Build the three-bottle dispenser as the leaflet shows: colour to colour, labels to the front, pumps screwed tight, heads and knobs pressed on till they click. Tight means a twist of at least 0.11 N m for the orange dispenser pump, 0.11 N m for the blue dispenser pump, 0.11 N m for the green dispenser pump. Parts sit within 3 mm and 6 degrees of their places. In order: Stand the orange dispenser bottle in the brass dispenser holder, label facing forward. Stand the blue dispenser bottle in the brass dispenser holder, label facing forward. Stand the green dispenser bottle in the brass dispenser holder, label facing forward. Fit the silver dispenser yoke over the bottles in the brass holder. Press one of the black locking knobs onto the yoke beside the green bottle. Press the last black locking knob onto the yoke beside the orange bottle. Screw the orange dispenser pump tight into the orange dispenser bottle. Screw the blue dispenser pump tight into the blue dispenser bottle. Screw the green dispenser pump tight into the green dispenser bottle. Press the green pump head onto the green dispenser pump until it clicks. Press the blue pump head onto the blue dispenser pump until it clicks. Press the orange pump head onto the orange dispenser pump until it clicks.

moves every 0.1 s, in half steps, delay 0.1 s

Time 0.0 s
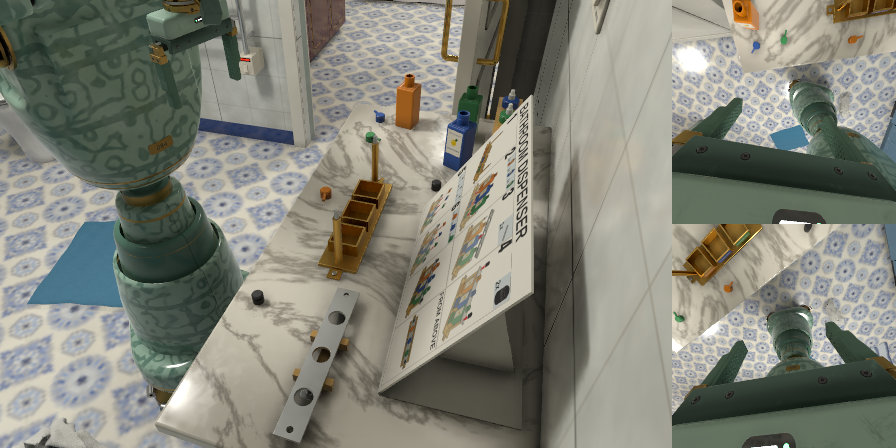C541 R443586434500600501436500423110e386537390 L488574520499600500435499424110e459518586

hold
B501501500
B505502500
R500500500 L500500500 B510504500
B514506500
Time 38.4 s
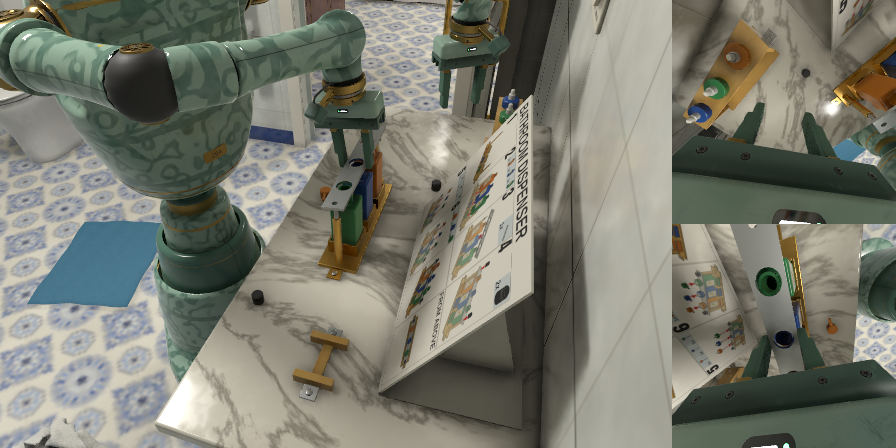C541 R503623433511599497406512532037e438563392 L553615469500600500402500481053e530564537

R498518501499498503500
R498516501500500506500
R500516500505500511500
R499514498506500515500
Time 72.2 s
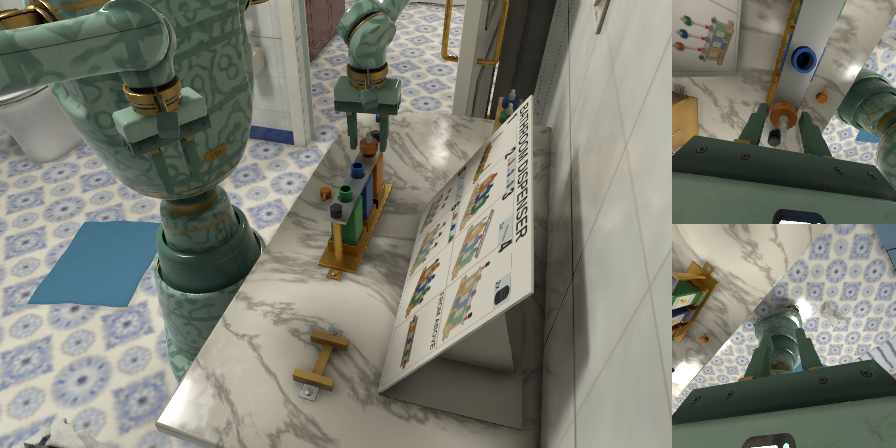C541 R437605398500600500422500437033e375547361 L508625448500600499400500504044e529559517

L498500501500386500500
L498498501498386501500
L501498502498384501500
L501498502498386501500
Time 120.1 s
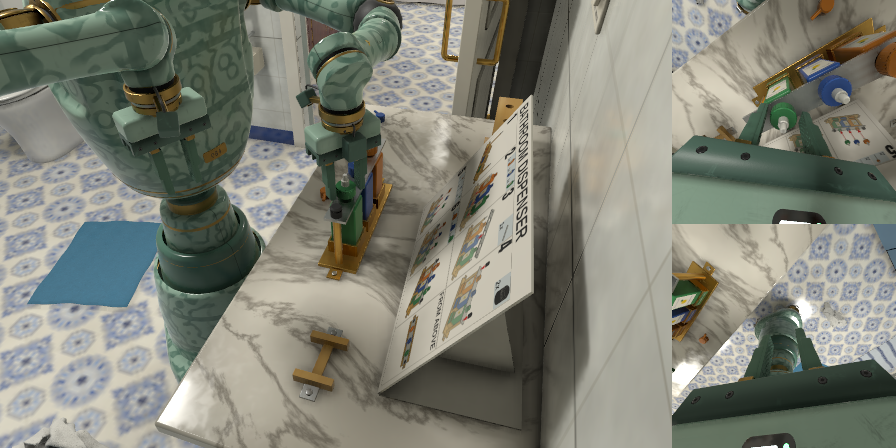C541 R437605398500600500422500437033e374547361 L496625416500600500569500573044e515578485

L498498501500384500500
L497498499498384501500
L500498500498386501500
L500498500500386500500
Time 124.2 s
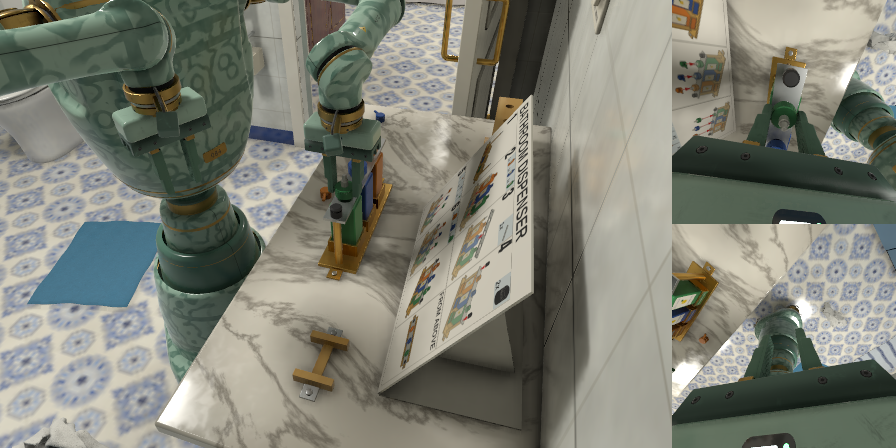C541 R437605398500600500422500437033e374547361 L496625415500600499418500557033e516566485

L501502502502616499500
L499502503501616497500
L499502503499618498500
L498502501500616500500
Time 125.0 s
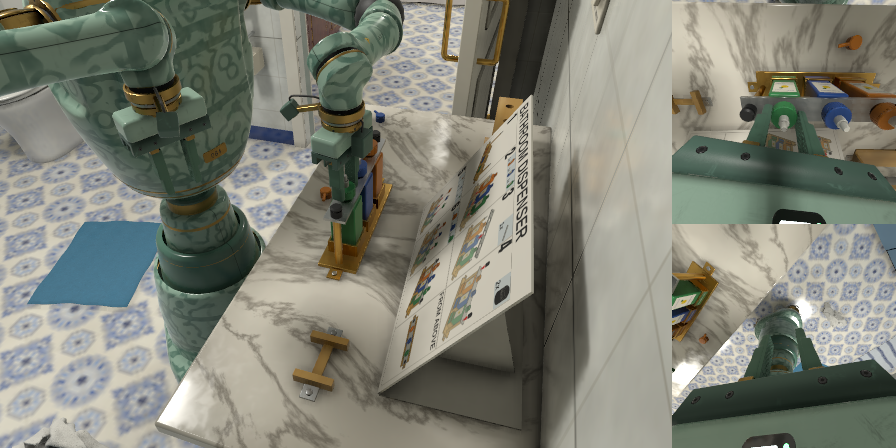C541 R437605398500600500422500437033e374547361 L496625415499600500570501572033e515579485

L499502503502616499500
L499502503503618501500
L499502503503616501500
L499502503502616499500
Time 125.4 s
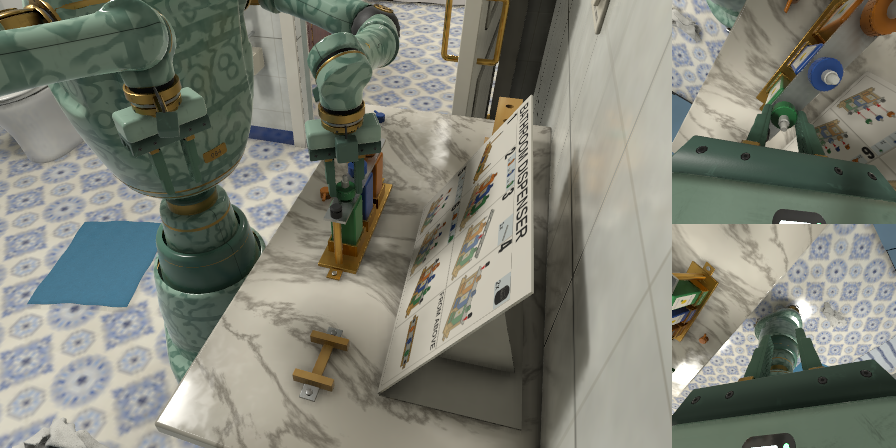C541 R437605398500600500422500437033e374547361 L496625415499600500598501481033e513586484

L499502503502614499500
L500502500502598499500
L500502500502574499500e484524494
L499502503502558499500
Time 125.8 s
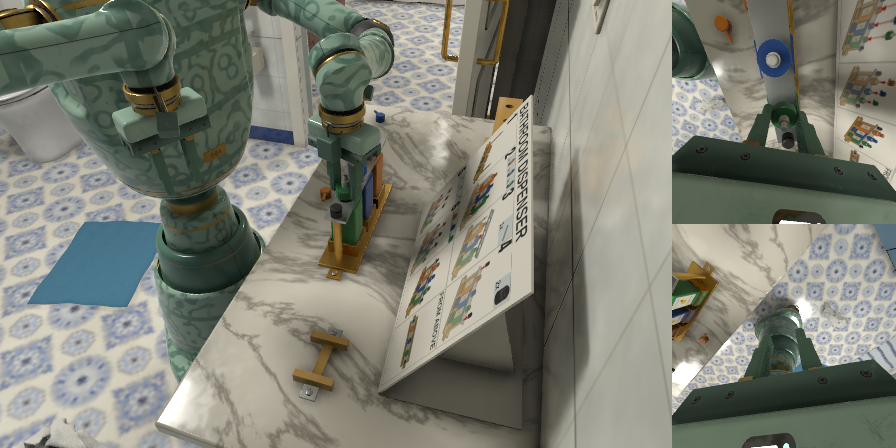C541 R437605398500600500422500437033e374547361 L496625415500600500566500425033e510591483

L499502503502552499500
L501502502502538499500
hold
hold
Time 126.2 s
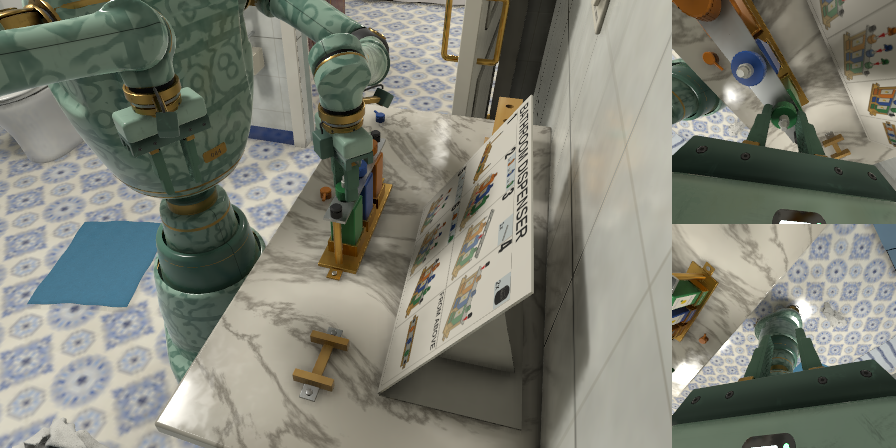C541 R437605398500600500422500437033e374547361 L496625415500600500539500408033e509593483

L500500500500500500500
hold
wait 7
L500500500500500500511
hold
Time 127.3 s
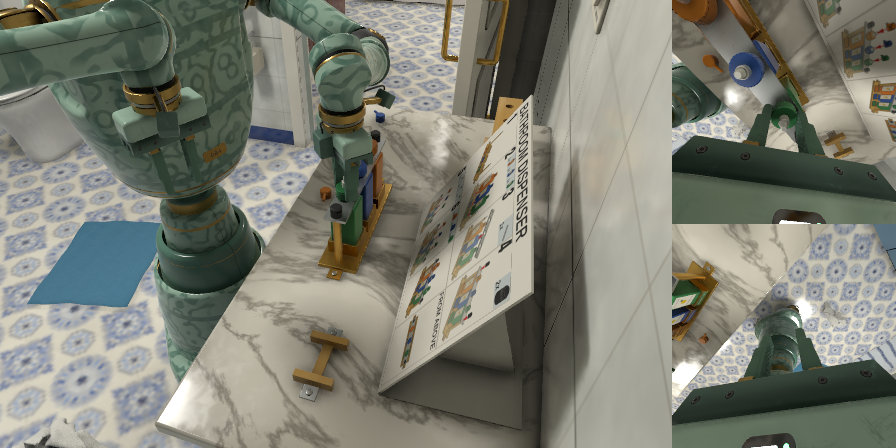C541 R437605398500600500422500437033e374547361 L496625415500600500540500408038e509593483

hold
hold
L499490503
L499468503500502500500
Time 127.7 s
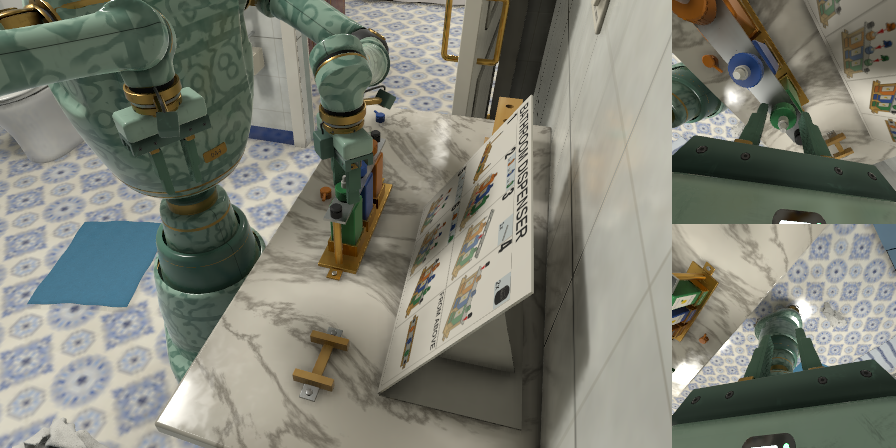C541 R437605398500600500422500437033e374547361 L496625415500600500540500408044e509593483

L499446507
L501434519500496500500
L506438541500484500500
L513458577500464500500
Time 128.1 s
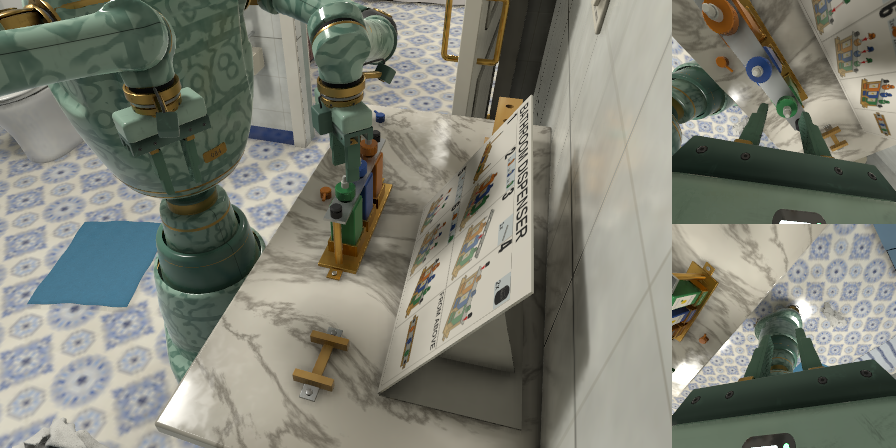C541 R437605398500600500422500437033e374547361 L497613420500600500543500410044e515582486

L518480610500444500500
L519496624501432502500
L520504626501426502500
L519512624501424502500
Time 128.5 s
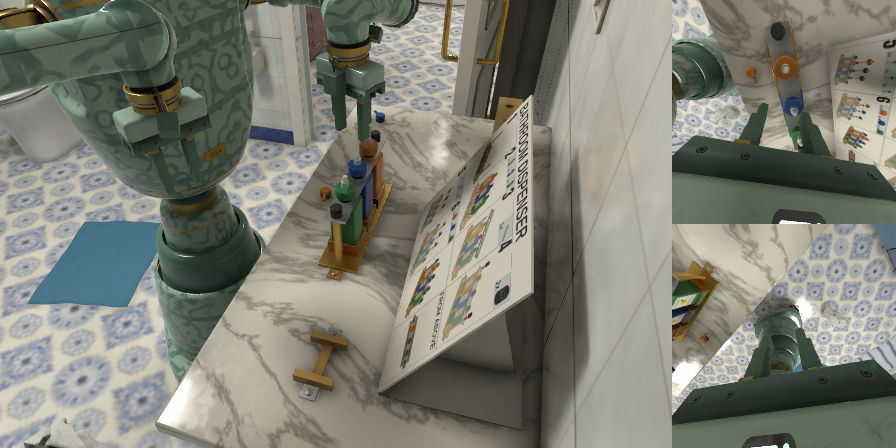C541 R437605398500600500422500437033e374547361 L501611444501600499579499439044e527575509

L519518624502426504500e521494628
L519522624501426502500e509498631
L519526624501424502500e497498638
L519532624503424501500
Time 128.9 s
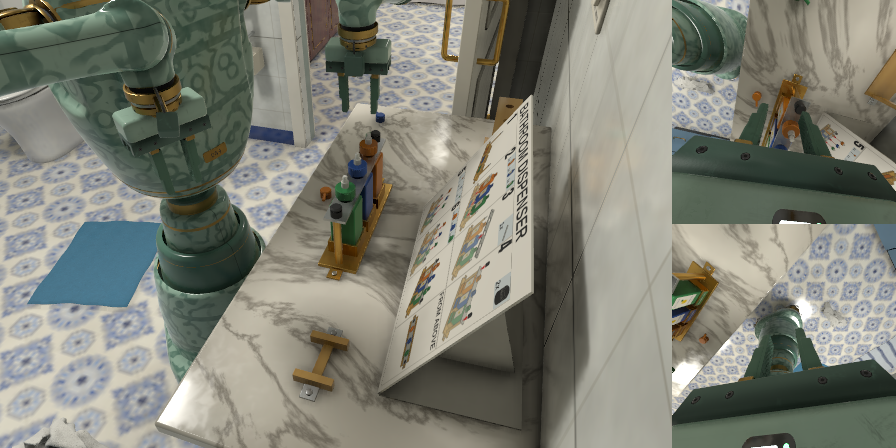C541 R437605398500600500422500437033e374547361 L505615470500600499599500490044e529574538

L520540622503424501500
L517548614501426502500
L517558608500426500500
L515572598502428499500
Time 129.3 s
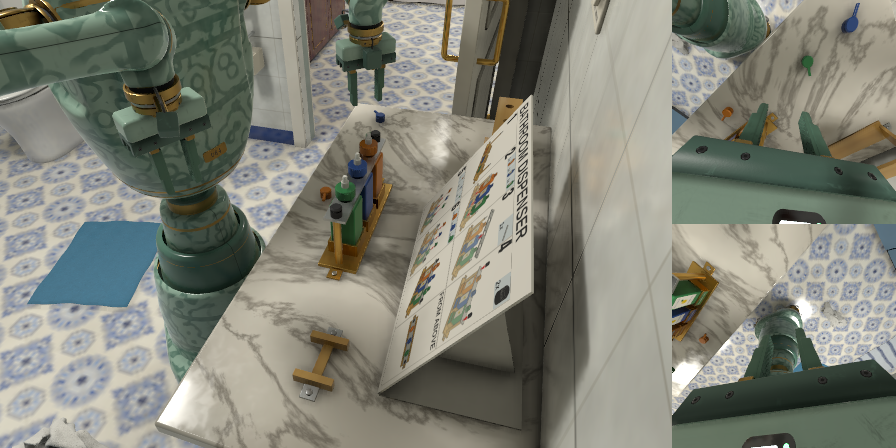C541 R437605398500600500422500437033e374547361 L509625495500600499590501544044e520574567

L513582583502436499500
L508582555500456500500
L504574531500474500500
L501548513
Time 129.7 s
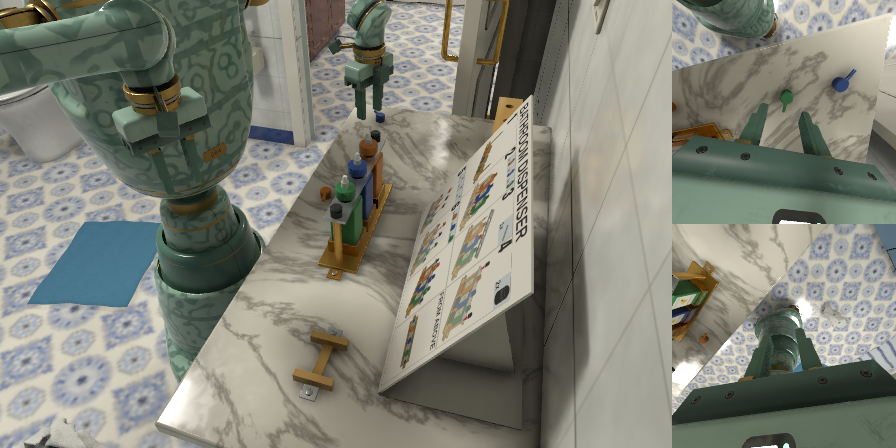C541 R437605398500600500422500437033e374547361 L511643507499600500569501573044e512574578

L502526504
L500510500500500500500
hold
hold
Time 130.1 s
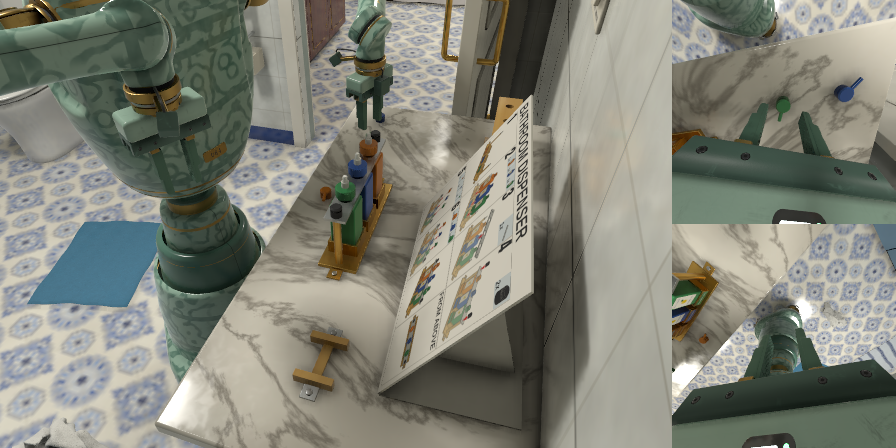C541 R437605398500600500422500437033e374547361 L512646508499600500568500574044e512574578

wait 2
L499522498500500500503
L499544498
L500546500
L500536500
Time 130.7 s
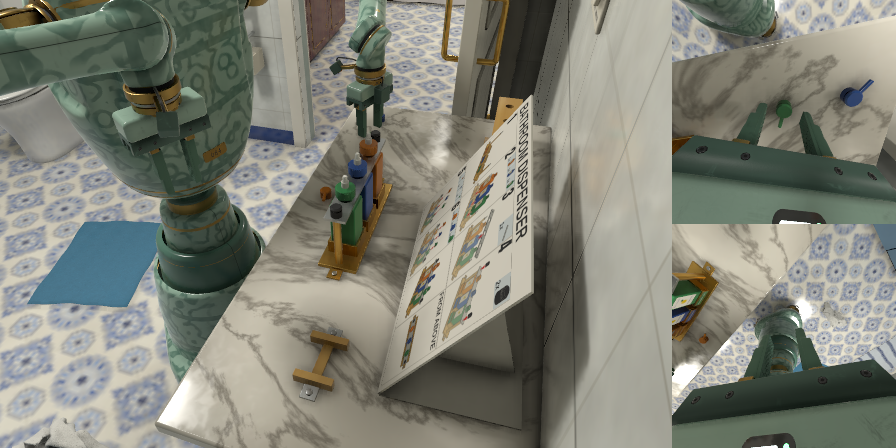C541 R437605398500600500422500437033e374547361 L512653507499600500568501574047e513577577

L500522500
L498512501
L498506501
hold
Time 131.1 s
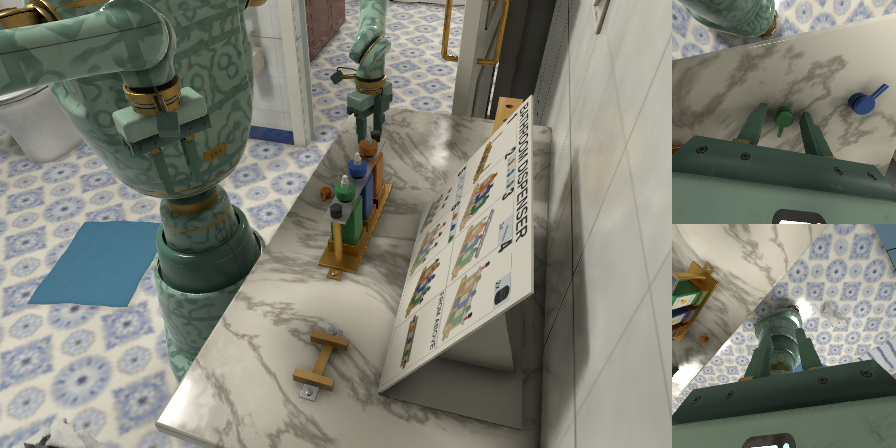C541 R437605398500600500422500437033e374547361 L512657507499600500568501574047e513579576

hold
L500498500
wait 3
L500500500500500500460
L498500501500500500460
